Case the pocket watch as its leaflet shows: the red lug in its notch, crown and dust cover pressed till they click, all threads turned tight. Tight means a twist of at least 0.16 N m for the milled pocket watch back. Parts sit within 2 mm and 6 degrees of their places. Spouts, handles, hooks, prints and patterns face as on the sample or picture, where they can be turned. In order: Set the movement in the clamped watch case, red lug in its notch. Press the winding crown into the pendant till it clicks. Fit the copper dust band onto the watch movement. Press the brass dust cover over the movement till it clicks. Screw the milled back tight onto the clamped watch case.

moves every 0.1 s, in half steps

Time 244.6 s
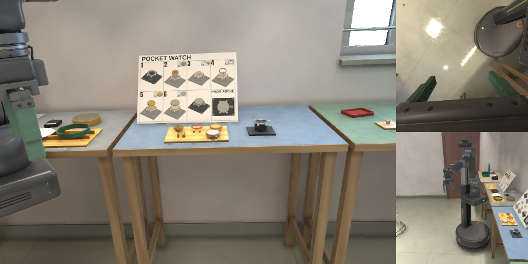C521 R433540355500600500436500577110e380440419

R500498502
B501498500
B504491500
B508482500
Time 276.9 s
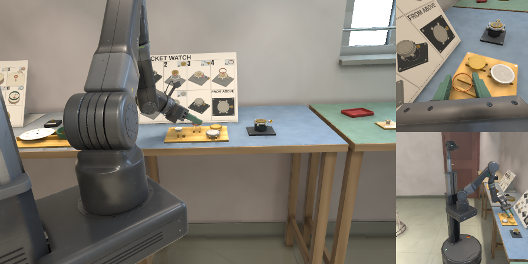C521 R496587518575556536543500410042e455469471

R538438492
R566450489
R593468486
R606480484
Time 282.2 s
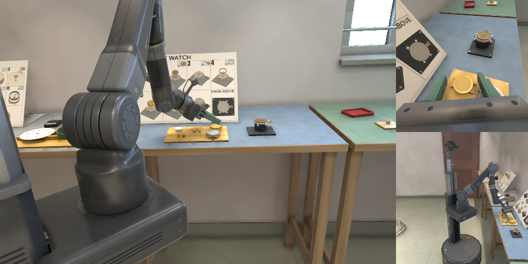C521 R513587515578556529535500406063e466469469

hold
R502498499
R503498498
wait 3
R501510497
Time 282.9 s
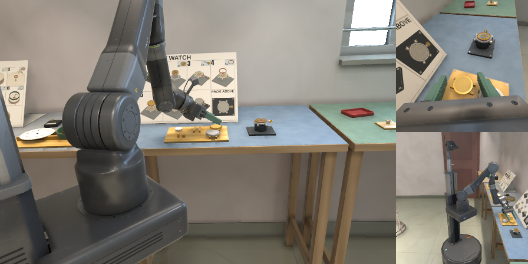C521 R513587515578556529535500406063e467469469

R502522499
R502524499
R501518497
R501510497
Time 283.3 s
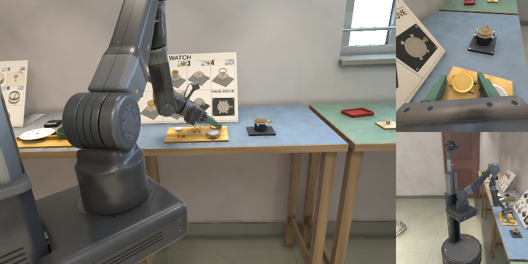C521 R513591516578555529535500406063e468472472

hold
hold
R498498497500500500474
hold
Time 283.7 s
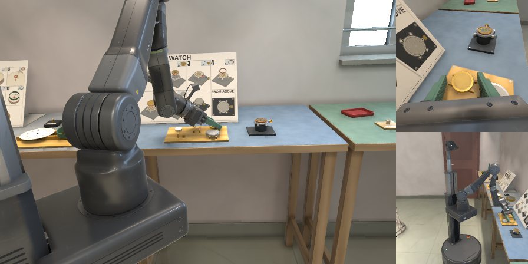C521 R513592516578556529535500406063e468473473

R501498497
hold
hold
hold
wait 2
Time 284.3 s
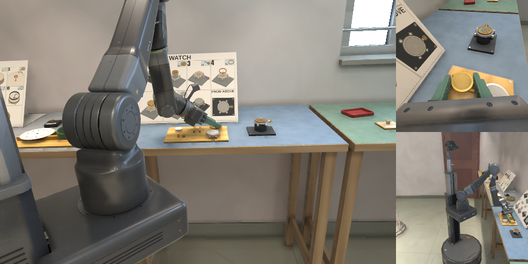C521 R513592516578556529535500406046e468473472

R499484498
R501466497
R511448495
R526438493
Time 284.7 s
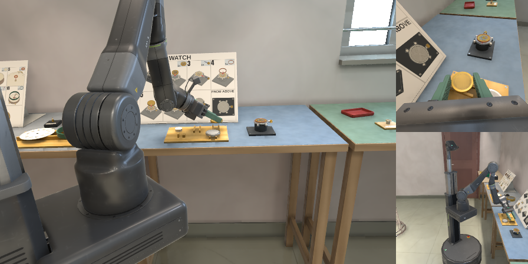C521 R515584515578556529535500406046e467468468

R556450491
R581468489
R596482486
R597488485
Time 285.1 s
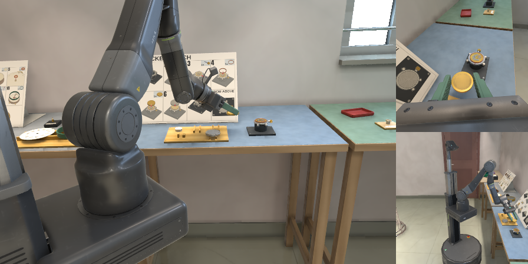C521 R532578513578556529535500406046e476463460

R597496485
R595504485
R584508487
R569512489
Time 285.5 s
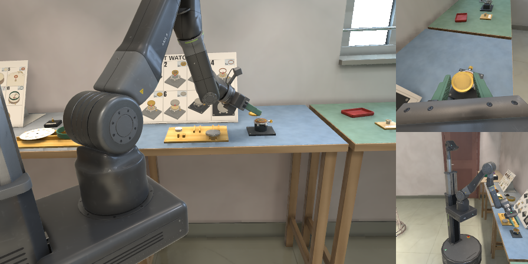C521 R551579511578556529535500406046e490465455

R541516493
R517518496
R502512496
R499504498
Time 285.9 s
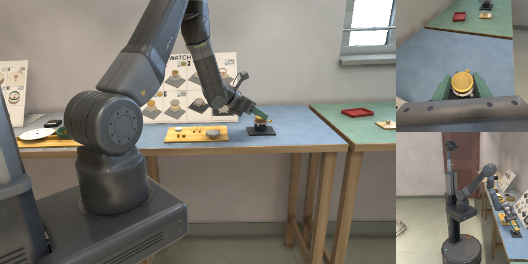C521 R555583510578556529535500406046e495468456

hold
hold
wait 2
R499504498
R499510498
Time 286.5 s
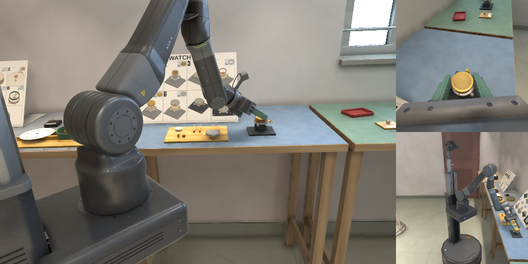C521 R555584510578556529535500406046e495469456

R499512498
R499510498
R499512498
R501514497
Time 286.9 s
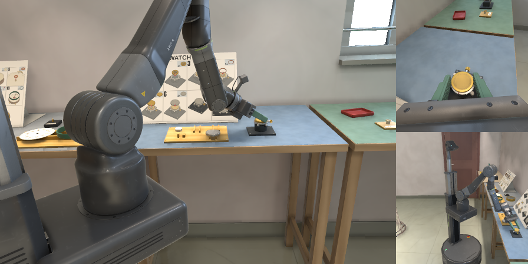C521 R555585510578555529535500406046e496471457

R499520498
R499524498
hold
R499522498
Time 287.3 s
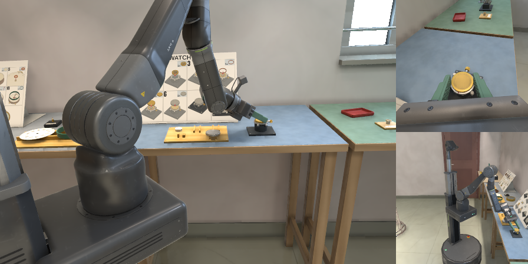C521 R555586510580553529535500406046e497472458

R499510498
R499498498
R499496498
hold
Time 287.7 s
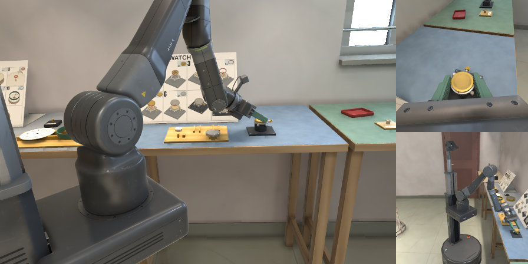C521 R555586510578556529535500406046e496471457

hold
R499496498500500500511
R499498498
hold
hold
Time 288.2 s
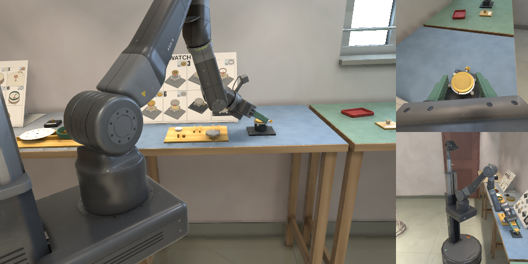C521 R555586510578556529535500406057e496470457

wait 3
R499484498
R493472497499498503512
R477474493493496512500
R460484490487492520500
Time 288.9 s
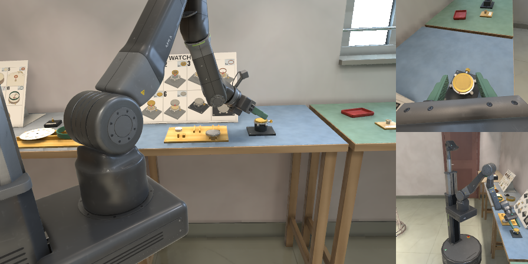C521 R553582510576559528536499407065e493466454

R449492487484488527500
R447498484482488528500
R445500485482488528500
R445500488482488528500
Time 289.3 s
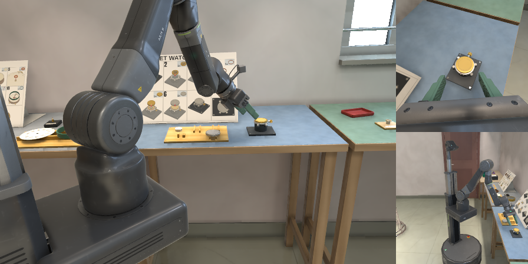C521 R542581507560576526544495411069e486459450

R449500487484488527500
R453502485485490524500
R454502484485492524500
R452506483485490524500
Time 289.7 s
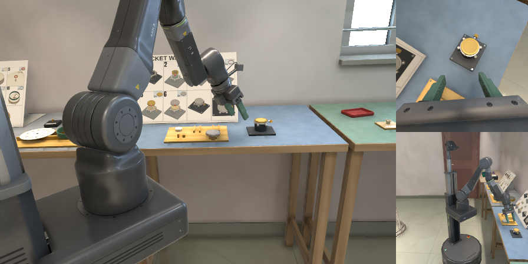C521 R532581505543588521552495415069e477456450

R447508484484488527500
R443510482482488528500
R440510484481488529500
R440510481481488529500
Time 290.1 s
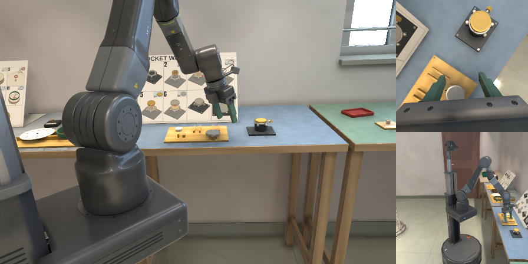C521 R521583502523597513561496421069e472455450

R443510482482488531500
R449510483484490527500
R458512486486492523500
R475516490491494515500
